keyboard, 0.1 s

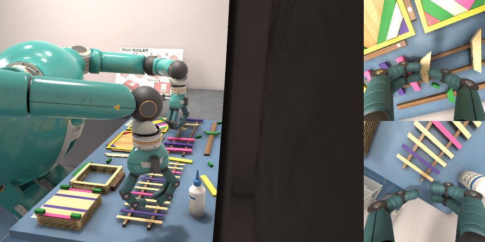R -69 402 555, 1 100 1, 88 -1 48, 20, tips 0 -19 129, 12 18 131, -12 18 131. L -12 432 1098, 1 100 1, 56 -1 83, 12, tips 0 15 129, 12 -13 131, -12 -13 130. Base. Camera 1272, 0 34 94, 100 0 0

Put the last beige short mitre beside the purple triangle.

L> a25 s10 e2 x12
